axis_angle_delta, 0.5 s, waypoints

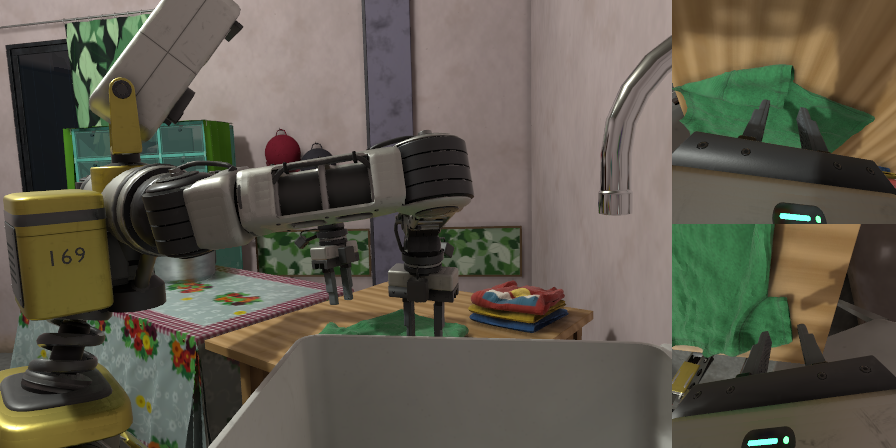R 461 -206 86, 7 7 -99, 50 -86 -3, 38. L 506 104 88, 3 -12 -99, 97 23 0, 39. Base. Camera -187 -873 400, 57 81 -12, 81 -58 -5

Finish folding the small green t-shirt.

right position: -0.8 0.4 -4.0; rotation: -0.28 0.46 -0.84 5.5; gripper: 3.5
left position: 0.1 -0.8 -3.9; rotation: 0.93 0.21 0.31 4.2; gripper: 3.5
base: 0.0 0.0 0.0
